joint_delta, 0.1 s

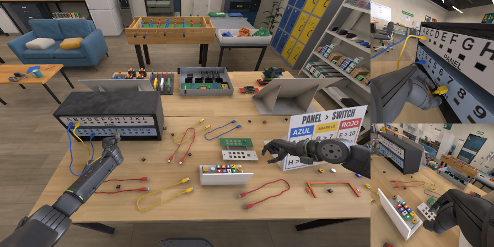R joints 50 90 -77 115 100 -27 -1, 414 -320 230, -11 32 -94, 95 32 0, 12, tips 13 22 105, 13 57 106, 5 36 62, -8 34 56, -18 33 50. L joints 17 32 -32 70 -30 -46 154, 608 381 88, 81 -13 -57, -16 -99 0, 12, tips 13 -22 105, 13 -57 105, 5 -37 61, -8 -34 55, -18 -33 50. Torso joints 923. Base. Head 0 48. Camera 132 -1 742, 67 0 -75, 0 -100 0

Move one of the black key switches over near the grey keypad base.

R500500500501500500500501t500500500i500500500m500500499r500500500l500500499 L471524509556515478491499t500500500i500501500m500500501r500500500l500500499 B500500500
